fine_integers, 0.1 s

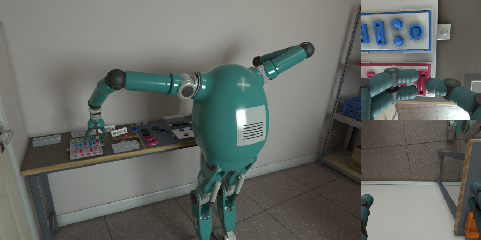R 251 -422 221, 0 -1 -100, 0 100 -1, 126, tips 0 -75 146, 12 74 147, -12 74 147. L 313 652 55, 2 6 -100, -14 -99 -7, 8, tips 0 14 129, 12 -11 131, -12 -11 131. Base. Camera -1058 795 722, 83 -41 -38, -44 -90 1
25096,-42223,22057,10,31395,-128,12610,0,-7490,14558,1152,7366,14673,-1152,7366,14673,31255,65164,5539,-30689,2107,-315,805,0,1416,12947,1152,-1059,13065,-1151,-1139,13074,0,0,0

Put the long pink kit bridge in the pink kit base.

25100,-42220,22059,11,31398,-138,12610,0,-7487,14559,1152,7360,14675,-1151,7360,14675,30050,69531,4739,-30738,1034,-280,0,0,1145,12833,1151,-801,12953,-1152,-905,12975,1,7,0
